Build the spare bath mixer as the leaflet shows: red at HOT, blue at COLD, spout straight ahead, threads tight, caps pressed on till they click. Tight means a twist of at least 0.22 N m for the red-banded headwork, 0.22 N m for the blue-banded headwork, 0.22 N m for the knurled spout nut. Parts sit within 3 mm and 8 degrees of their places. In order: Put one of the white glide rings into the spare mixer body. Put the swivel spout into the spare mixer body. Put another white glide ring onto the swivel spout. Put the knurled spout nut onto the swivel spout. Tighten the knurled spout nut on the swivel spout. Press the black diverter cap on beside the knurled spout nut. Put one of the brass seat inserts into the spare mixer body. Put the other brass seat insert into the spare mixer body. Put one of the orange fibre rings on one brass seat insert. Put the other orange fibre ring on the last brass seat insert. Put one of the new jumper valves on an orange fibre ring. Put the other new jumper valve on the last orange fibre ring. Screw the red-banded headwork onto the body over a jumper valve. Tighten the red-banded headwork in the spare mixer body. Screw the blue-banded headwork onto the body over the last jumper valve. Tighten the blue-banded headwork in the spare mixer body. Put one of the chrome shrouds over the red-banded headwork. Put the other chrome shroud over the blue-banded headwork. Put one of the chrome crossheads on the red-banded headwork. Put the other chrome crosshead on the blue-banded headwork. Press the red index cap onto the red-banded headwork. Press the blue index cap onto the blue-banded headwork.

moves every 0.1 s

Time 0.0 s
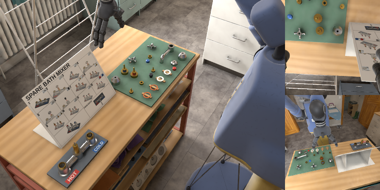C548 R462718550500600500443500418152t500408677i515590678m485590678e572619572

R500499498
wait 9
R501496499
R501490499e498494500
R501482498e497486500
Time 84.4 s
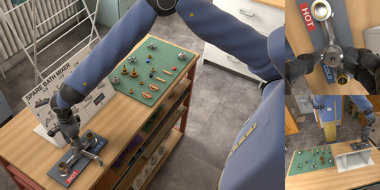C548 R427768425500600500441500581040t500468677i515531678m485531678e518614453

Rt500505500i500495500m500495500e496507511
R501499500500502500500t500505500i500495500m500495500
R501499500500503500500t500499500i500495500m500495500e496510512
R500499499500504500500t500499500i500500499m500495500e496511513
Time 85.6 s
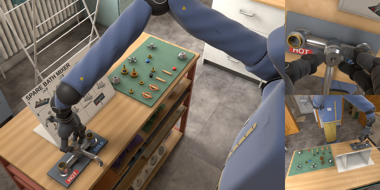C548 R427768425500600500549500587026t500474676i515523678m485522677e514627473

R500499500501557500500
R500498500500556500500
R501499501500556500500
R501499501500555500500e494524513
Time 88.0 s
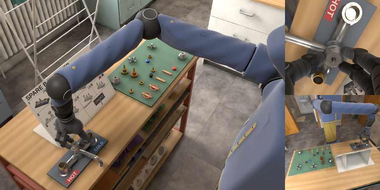C548 R427768426500600500403500524026t500475676i515524678m485522677e508669496

hold
hold
Rt500517494i500487496m500488496e499495496
R501498499500498500500t500503499i500498499m500498499
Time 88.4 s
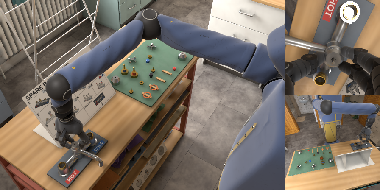C548 R427768426500600500404500526026t500474676i515524678m485522677e508668496

Rt500499500i500501500m500501500e500490496
R500499499500497500500t500498500i500502500m500502500
R500499498500493500500t500497500i500503500m500503500
R501499499500487500500t500495500i500505500m500507500
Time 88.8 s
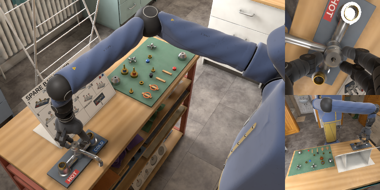C548 R427768426500600500402500521032t500471677i515527678m485525678e509665495

R501499499500472500500t500495500m500507500
R501499499500458500500t500497500
R500499499500451500500m500502500
R500498500500450500500i500501500
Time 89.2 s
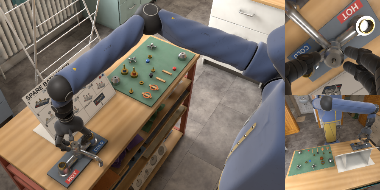C548 R427768426500600500405500468042t500467677i515531678m485532678e509661494

R500498500500450500500
R501499500500448500500e501482492
R500499499500448500500
R500498499500448500500
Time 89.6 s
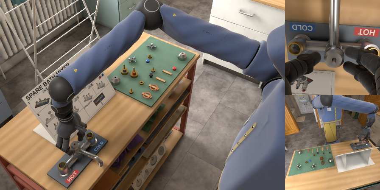C548 R427768426500600500453500412042t500467677i515531678m485532678e510653491

R500499499500448500500
R500499499500447500500e502482489
R500498499500448500500
R500498499500447500500
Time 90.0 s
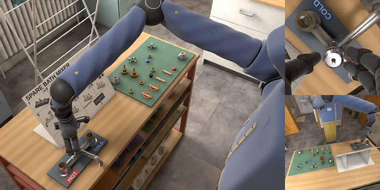C548 R427768426500600500526500404042t500467677i515531678m485532678e511646487

R501498499499446500500e502481487
R501499499499445500500
R500498499500445500500
R500499498500445501500e503480481
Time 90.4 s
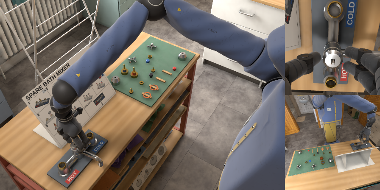C548 R427768426501600500587500451042t500467677i515531678m485532678e512637481

R500499498499445501500
R501498498499445500500
R501498499500444500500e503481478
R501499499500443500500
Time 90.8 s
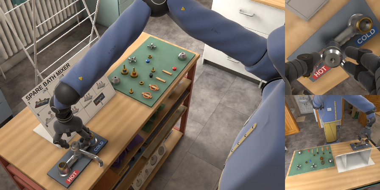C548 R426768426500600500595500530042t500467677i515532678m485532678e514627473

R501498499500443500500
R501498499499442500500e504483475
R502498499499442500500
R502499499499443501500
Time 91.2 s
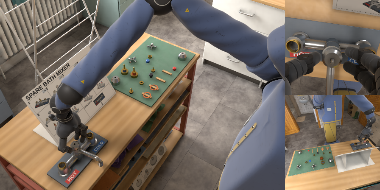C548 R427768426501600500540499591042t500467677i515532678m485532678e516618461

R502499499499443501500
R501498500500446500500
R501498500500453500500e500498486
R501498499499458500500e499502497
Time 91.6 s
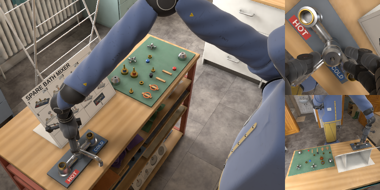C548 R427768426500600501465499594042t500467677i515532678m485532678e518613452

R501499500499471500500
R501499500500487500500
hold
R501499499500500500500
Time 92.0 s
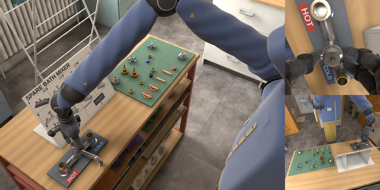C548 R427768426500600500442500581042t500467677i515532678m485532678e518613451

Rt500502500i500499500m500499500
Rt500505500i500495500m500496500e497505506
R501499499500501500500t500505500e496507509
R501499499500502500500t500505500i500495500m500496500e496507510
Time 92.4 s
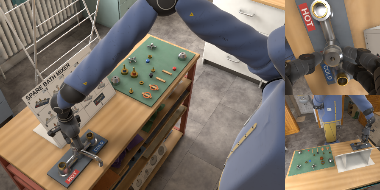C548 R427768426500600500442500581035t500471677i515528678m485529678e518614453

Rt500501500i500495500m500496500e496508510
R501498500500502500500t500499500i500495500m500496500
R501499499500503500500i500499500m500496500e496509511
R501499499501509500500i500501500m500496501e495512515
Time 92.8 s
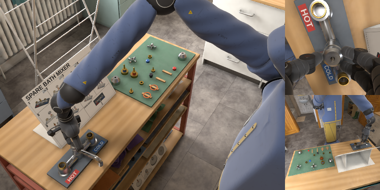C548 R427768426500600500445500583032t500471677i515525678m485524678e517615457

R500499499501516500500m500496501e496510512
R500499499500530500500t500507498i500494498m500497499
R500498498500545500500t500515495i500488496m500492496
R500499499500554500500t500523492i500482495m500486494
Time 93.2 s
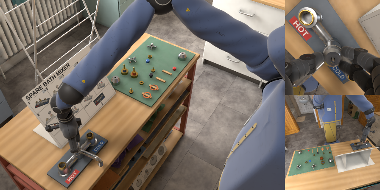C548 R427768425500600500484500599028t500473676i515524678m485522678e516620464

R500499500501557500500t500526489i500479493m500481492
R500499500501558500500t500527488i500479492m500480492e493522520
R500499500501557500500
R500499500501557500500
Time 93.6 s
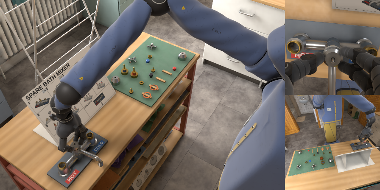C548 R427768425500600500562500578026t500474676i515523678m485521677e514628474

R500499500501557500500
R500499501500556500500
R501499501500555500500e495523515
R501499501501555500500
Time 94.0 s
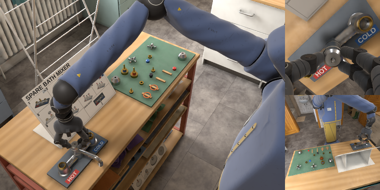C548 R426768425500600499600500508026t500474676i515523678m485521677e512638483

R501499501501554499500
R501499501500553499500
R502499501500553500500
R502499501501552500500e496522509
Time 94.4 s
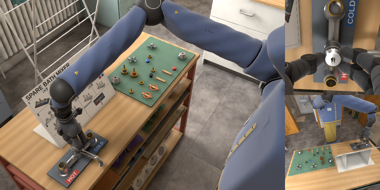C548 R426768426500600500576500436026t500474676i515523678m485522677e510648489

R502499501501551500500
R502499500500552500500
R502499500500552500500e497520506
R503499500500551499500
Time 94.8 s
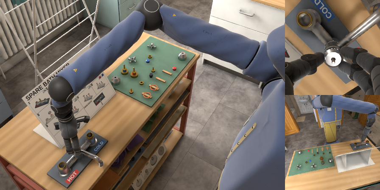C548 R426768426500600500511500401026t500475675i515523678m485522677e510656493

R503499499501551499500
R502499499501552500500
R502499499501552500500t500525489i500478491e497518502
R502499499500551500500
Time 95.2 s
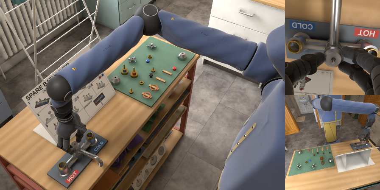C548 R427768426500600500440500420026t500475675i515523678m485522677e509663495

R502499498500550500500
R502499498500547500500e498513501
R502499498501545500500e499497496
R501499498501545500500e499495495
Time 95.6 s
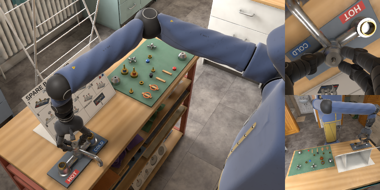C548 R427768426500600500403500477026t500475675i515523677m485522677e508667496

R501499498500548500500
R501499498500536500500
R501499498500517500500
hold
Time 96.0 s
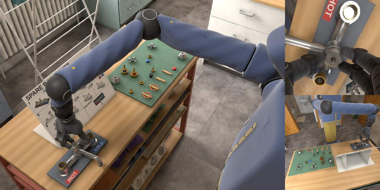C548 R427768426500600500404500527026t500474675i515523677m485522677e508669496

Rt500523491i500480493m500483494
Rt500519493i500483494m500486495
Rt500517494i500484495m500487496
hold
R501498498
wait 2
Rt500520493i500482494m500485495
Rt500519493
Rt500522492i500480493m500483494
Rt500512496i500489496m500491497e499498497
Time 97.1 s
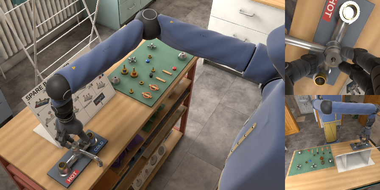C548 R427768426500600500404500527026t500474676i515523678m485522677e508669496

Rt500501500i500499500m500499500e499494496
R501499498500499500500t500499500i500501500m500501500e499492495
R501499498500498500500t500497500i500502500m500502500e500491496
R501499498500495500500t500496500i500503500m500503500e499496496
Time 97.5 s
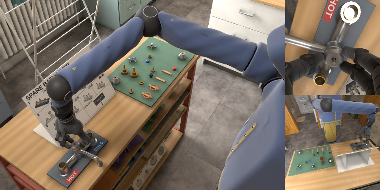C548 R427768426500600500403500524032t500472676i515527678m485525678e508665495

R500499499500492500500t500495500i500505500m500506500e499503499
R500499500500482500500t500497500i500505500m500507500
R500499500500467500500t500498500
R501499499500455500500m500502500
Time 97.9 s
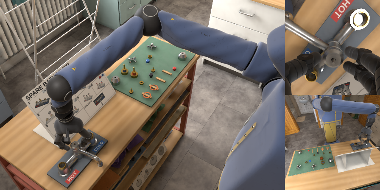C548 R427768426500600500401500489042t500468676i515531678m485532678e509663495

R501499499500450500500e501485494
R500498500500449500500
R500498500500449500500
R500499500500448500500
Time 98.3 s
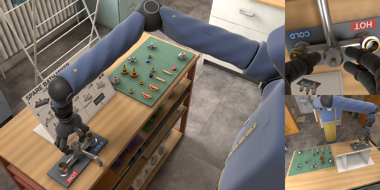C548 R427768426500600500435500424042t500467676i515532678m485532678e509657493

R500499500500448500500e501483491
R500498499500448500500
R500498499500447500500e502481489
R500499499500448500500
